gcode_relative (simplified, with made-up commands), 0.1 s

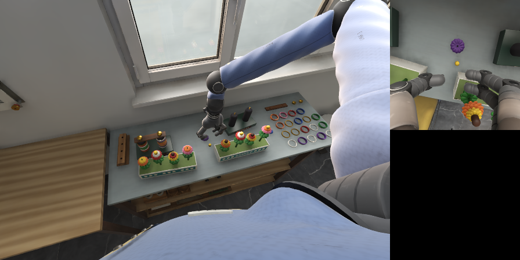R 590 -240 873, 1 0 -100, 17 -99 0, 39, tips 0 -31 159, 15 29 160, -15 30 160. Base. Head -15 55. Camera 126 -26 1650, 55 -15 -82, -26 -97 0

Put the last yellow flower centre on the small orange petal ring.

G91 G1 X0.7 Y-1.5 Z-22.8 A0.0 B0.2 C2.2 S38.7
